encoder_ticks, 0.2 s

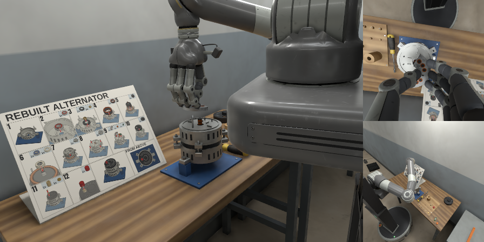R joints 94 99 105 132 145 -137 -171, 394 -189 232, 0 0 -100, 17 98 0, 15, tips 0 -17 176, 30 15 178, 0 21 177, -30 15 179. Torso joints 863. Base. Camera 21 530 433, 47 -82 -31, -88 -48 -7
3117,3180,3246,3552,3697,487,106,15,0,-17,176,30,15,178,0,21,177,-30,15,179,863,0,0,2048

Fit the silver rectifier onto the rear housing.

3109,3230,3261,3568,3749,390,89,0,0,-8,172,30,9,176,0,19,177,-30,7,176,862,0,0,2048
